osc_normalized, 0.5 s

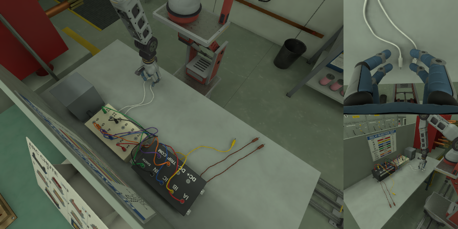R 453 25 47, 1 0 -100, -1 -100 0, 40, tips 18 -28 147, 18 28 146, -18 28 147, -18 -28 147. Base. Camera 862 500 830, -36 -28 -89, -64 77 1

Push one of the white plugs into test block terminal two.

[-0.014, 0.012, -0.075, 0.001, 0.000, -0.019, 0.52, 0.000, 0.030, -0.003, 0.000, -0.032, 0.001, 0.000, -0.039, -0.002, 0.000, 0.030, 0.001, 0.000, 0.000, 0.000]
